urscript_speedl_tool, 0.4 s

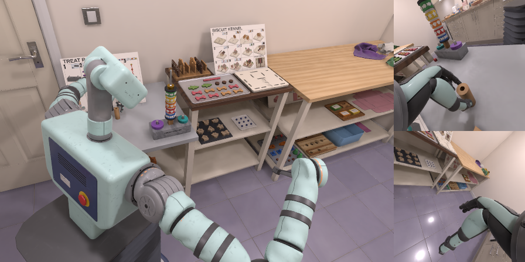R 380 674 518, 0 100 0, 63 0 78, 81, tips 13 -10 103, 18 89 104, 3 90 105. L -377 884 1161, -5 93 -37, -99 0 16, 24, tips 13 -14 104, 13 -65 105, 5 -36 63. Base. Camera 942, 5 65 75, 100 -8 0

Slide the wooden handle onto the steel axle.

speedl(in_tool([0.000, 0.000, 0.000, 0.00, 0.00, 0.00]), a=5) # right
rq_move(0) # right
set_thumb([0.000, 0.000, 0.000]) # right
set_index([0.000, 0.000, 0.000]) # right
set_middle([0.000, 0.000, 0.000]) # right
speedl(in_tool([0.000, -0.001, -0.001, 0.00, 0.00, 0.00]), a=5) # left
rq_move(200) # left
set_thumb([0.000, -0.013, 0.000]) # left
set_index([0.000, 0.010, 0.000]) # left
set_middle([0.000, 0.000, 0.000]) # left
set_base([0.000, 0.000, 0.000])
